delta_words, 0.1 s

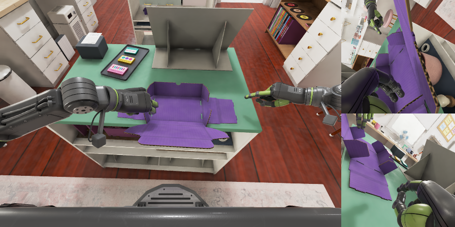R 355 462 367, -38 90 21, -78 -43 44, 0, tips 32 78 94, 29 110 121, 5 40 64, -10 38 59, -22 37 54. L -96 418 302, -2 90 43, -99 5 -16, 31, tips 15 -24 125, 23 -70 125, 6 -70 126, -10 -40 67, -21 -39 59. Base. Head 0 55. Camera 1228, 0 82 57, 100 0 0

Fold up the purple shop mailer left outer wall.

R right 0t500500500i500499500m500500500r500500500l501500500 L right 1 down 13 away 12 tipaway 0 open 1t500500500i500500500m500500500r500500500l499500499 B500500500
